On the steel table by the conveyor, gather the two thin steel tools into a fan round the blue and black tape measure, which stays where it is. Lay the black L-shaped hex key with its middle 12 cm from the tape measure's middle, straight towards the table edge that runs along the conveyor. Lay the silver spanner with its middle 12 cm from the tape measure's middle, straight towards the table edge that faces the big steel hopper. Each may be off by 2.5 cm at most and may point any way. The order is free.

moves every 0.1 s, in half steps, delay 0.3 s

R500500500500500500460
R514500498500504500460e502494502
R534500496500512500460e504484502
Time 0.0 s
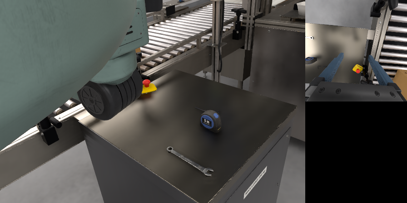C531 R444586470500600500429500571080e418554407

R558502494500522500472e508466504
R578502494500530500500e512454504
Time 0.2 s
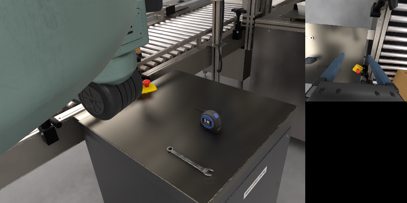C531 R444586470500600500430500571067e418554407

R590504492500532500500e520446508
R594506491500534500500e528444512
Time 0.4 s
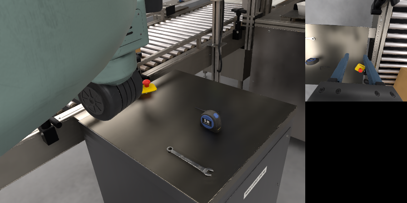C531 R449586470500600500434500575039e418552407

R594508491500536498500e534460520
R596510491500536498500e538484530
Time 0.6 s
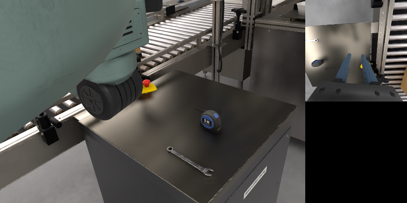C531 R458586469499600500444500583032e420547408

R596514491500534498500
R594516493500534500500
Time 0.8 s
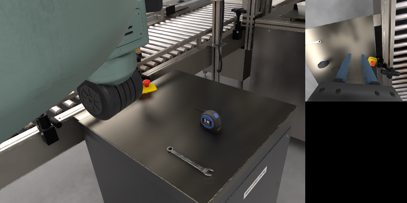C531 R469587468499600500455499589032e423541409

R594520493500536500500
R592524490500536498500e550512536
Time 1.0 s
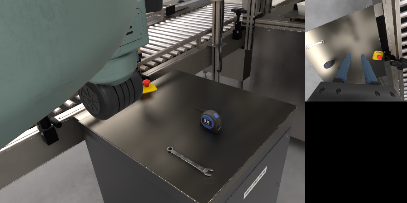C531 R479588467500600500468500595032e427539413

R590530490500534498500e554510534
R588534492500534500500e558516534
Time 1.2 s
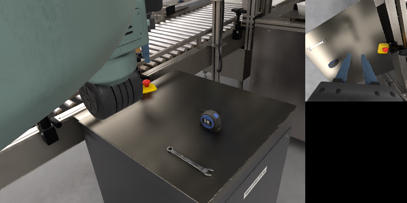C531 R490590466499600500480500598032e432540417

R588538492500536500500e560520532
R584544492500536498500e558522528
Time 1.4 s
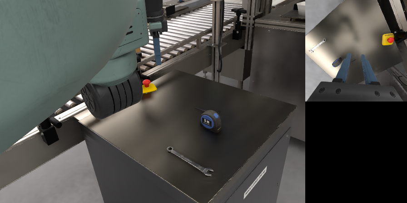C531 R500593465500600500494500600032e438541421

R578552492500534498500
R574560494502534500500
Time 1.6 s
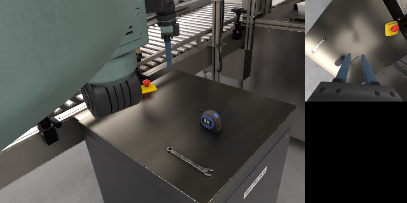C531 R510597465499600500507500600032e444543425

R566568494502536500500
R558574494500536498500
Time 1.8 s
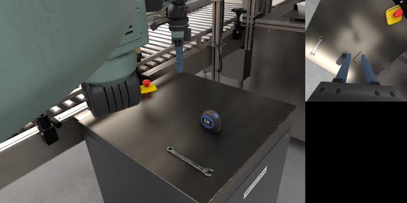C531 R519602464500600499521501598032e451545429

R548580496500534498500
R540586496500534500500
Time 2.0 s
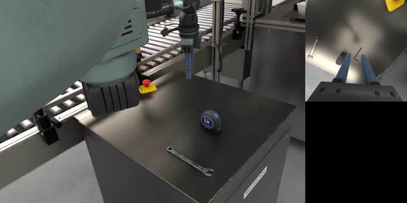C531 R527609463499600500534500594032e457549431

R530584498502534500500
R518580498502530498500
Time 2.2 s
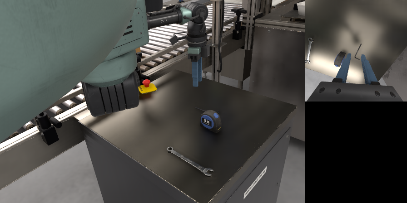C531 R533618463500600499546501589032e462553433

R508568498500524498500
R504554500500518500500
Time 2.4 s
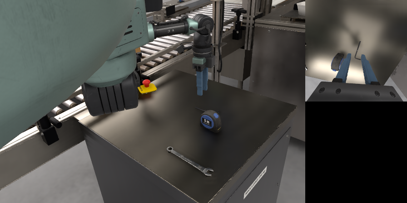C531 R537627462499600499558501582032e467559434

R502534502500512500500
hold
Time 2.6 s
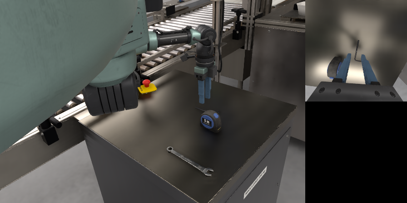C531 R538636462500600500566500575032e469564434

hold
hold
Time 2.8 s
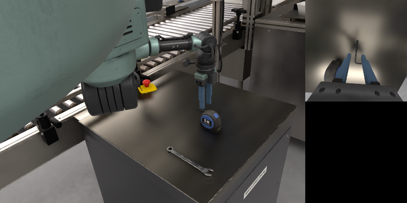C531 R539641462500600499571501571032e470567433

hold
R500500500
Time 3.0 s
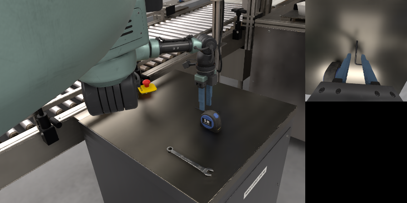C531 R539642462500600499572501570032e470569433

R500504498
R502510498502500500500
R502512498
R500512498e500498500
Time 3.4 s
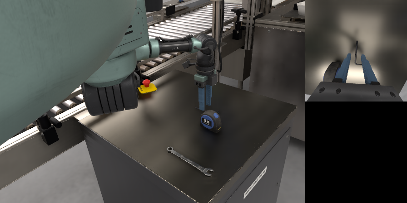C531 R539642462500600500571500570032e470568433

R500512500
R500510500
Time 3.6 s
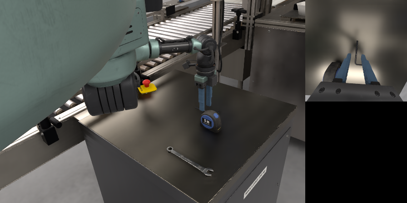C531 R539643462500600500571500570032e470569433

R500510500
R500510500
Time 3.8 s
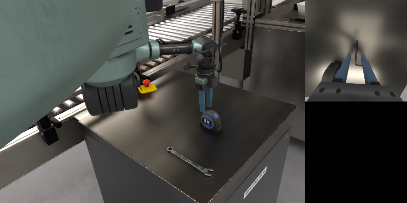C531 R539644462500600500571500570032e470569433

R500512500
R500512500
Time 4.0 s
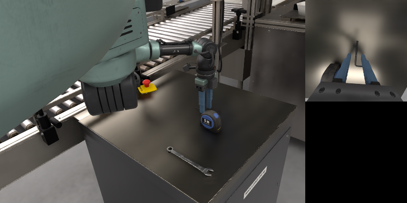C531 R539645462500600500571500570032e470569433

R500512500
R500500500
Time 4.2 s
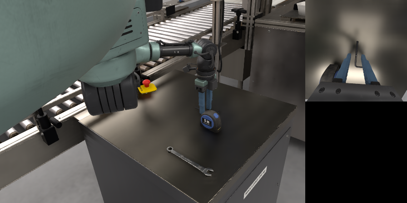C531 R539647462500600500571500570032e470570433

hold
hold
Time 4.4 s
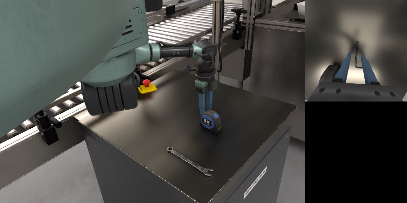C531 R539647462500600500571500570032e470570433

hold
hold
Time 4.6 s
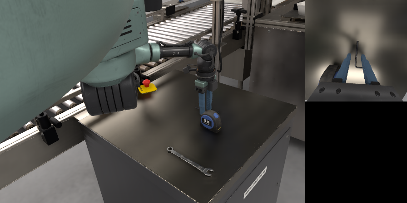C531 R539647462500600500571500570032e471570433

hold
R500500502500500500468
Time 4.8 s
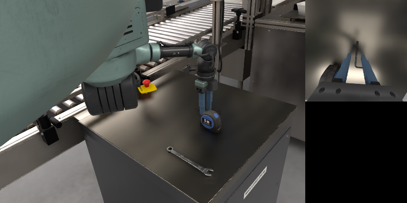C531 R539647462500600500571500570032e470570433

hold
hold
hold
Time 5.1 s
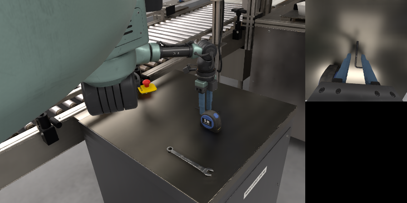C531 R539647462500600500571500570032e470570433

hold
hold
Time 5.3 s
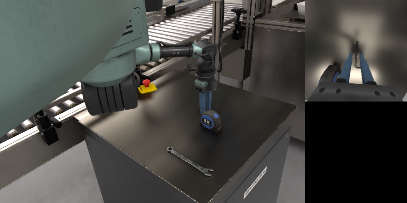C531 R539647462500600500571500570015e470570433

hold
R500492498
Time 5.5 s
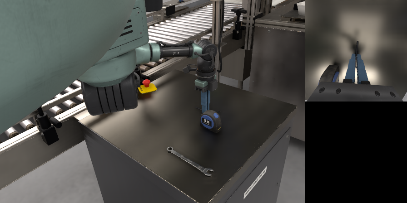C531 R539647462500600500571500570005e470570433

R500480498
R500466500
R500456500
R500466500
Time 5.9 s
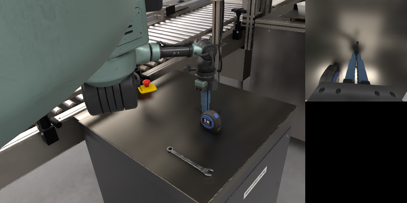C531 R539647462500600500571500570005e470570433

R500486500
R500498500
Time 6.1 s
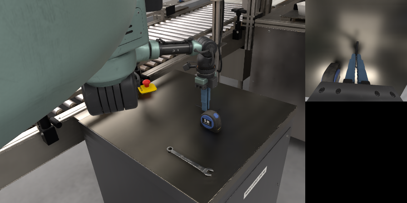C531 R539643462500600501571500570005e470569433

hold
hold
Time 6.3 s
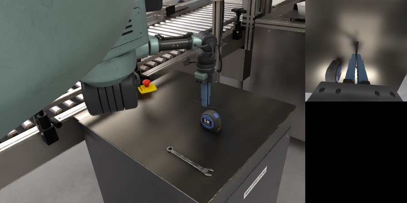C531 R539639462500600501571500570005e469567433

R486494502
R468486506
R446486506498500498500e448490494
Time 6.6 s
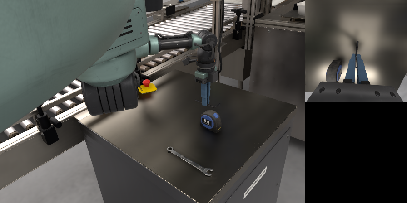C531 R539639462500600500571500570005e469567433

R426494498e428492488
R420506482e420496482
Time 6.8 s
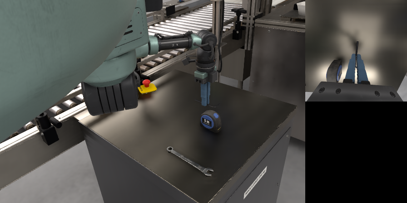C531 R538638462500600500571500570005e468566433

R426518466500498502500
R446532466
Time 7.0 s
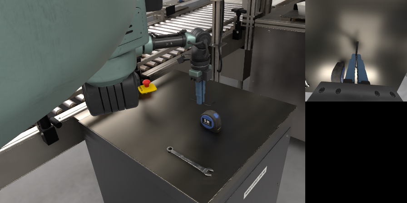C531 R532636463500600500571500570005e463565433

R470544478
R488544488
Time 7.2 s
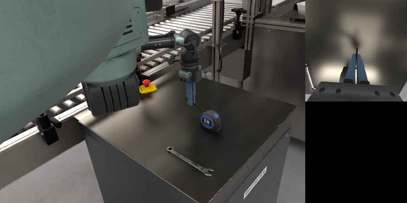C531 R523637461501600500571499570004e454565431

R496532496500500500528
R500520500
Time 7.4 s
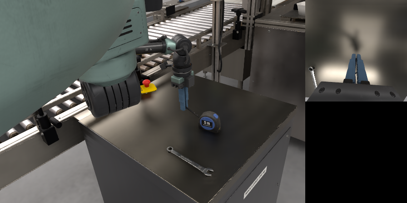C531 R517640457500600501571499571004e448566428

hold
hold
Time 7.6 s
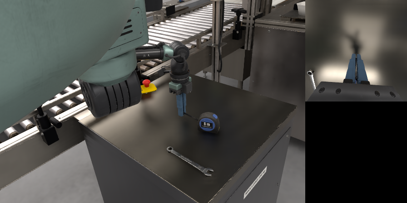C531 R515645456500600500571500571004e446569427

hold
hold
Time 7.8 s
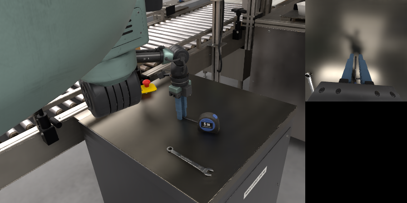C531 R515647456501600500571499571022e446570427

R506496490498496500500
R516492482498492502500
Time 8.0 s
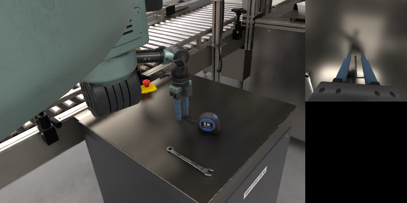C531 R516647456500600500571499571032e447570427

R530492474498488500500
R536496468500486500500e522500508
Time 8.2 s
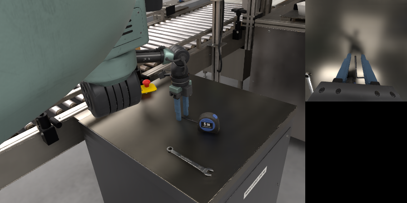C531 R516647456500600500571499571031e447570427

R530504474500488500500e522498508
R518508484500490500500e514504504
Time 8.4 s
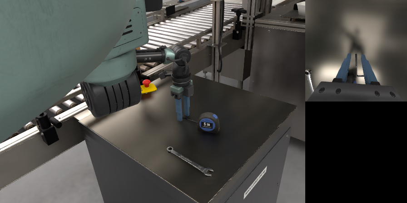C531 R517646454500600500569500573032e448570428

R508508492
R502506496
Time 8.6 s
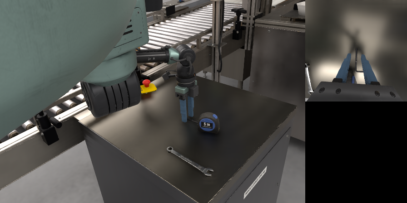C531 R521646451500600499565500576032e450570429

hold
hold
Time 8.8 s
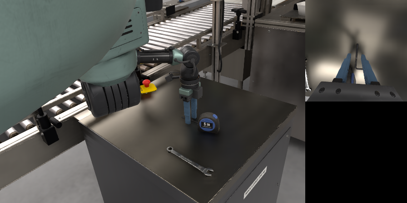C531 R523647449500600499562501579032e452571429

R500504500498500500468
hold
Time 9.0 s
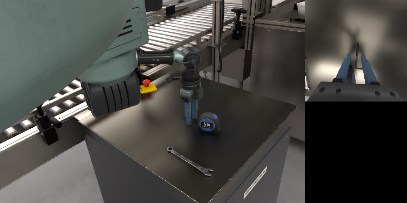C531 R524647448500600500561500579032e452571429

hold
hold
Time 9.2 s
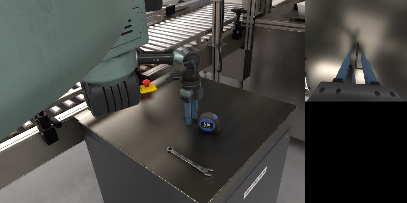C531 R524647448500600500561500579032e452571429

hold
hold
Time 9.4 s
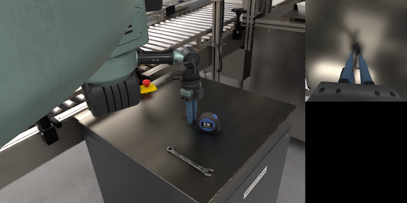C531 R524647449500600500561500579009e452571429

hold
R498496500
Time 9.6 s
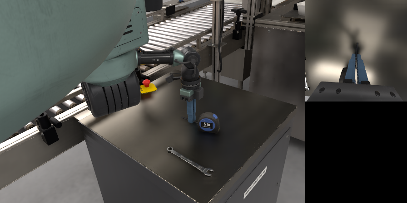C531 R524647449500600499561500579005e452571429

R496486502
R494476506
R490478508
R492486508
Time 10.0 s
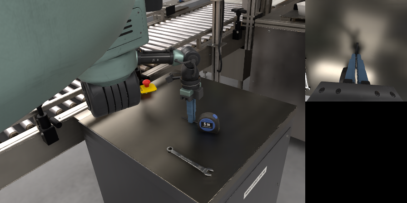C531 R524646448500600499561501579005e452571429

hold
R500500500
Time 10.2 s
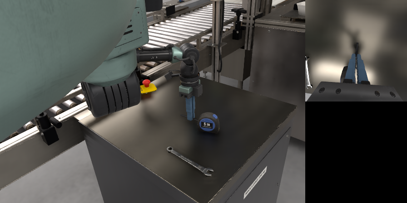C531 R523644449500600499561501579005e451570429

hold
hold
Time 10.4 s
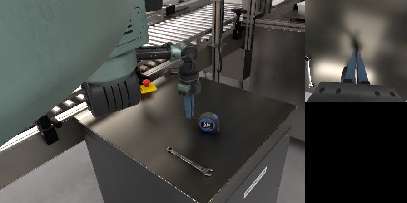C531 R522643450500600499561501579005e450569429

hold
R490500510502500500500
R480500520
R474506524502500500500
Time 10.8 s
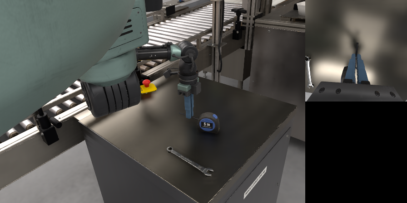C531 R522643450500600499561501579005e450569429

R474514524
R480518518
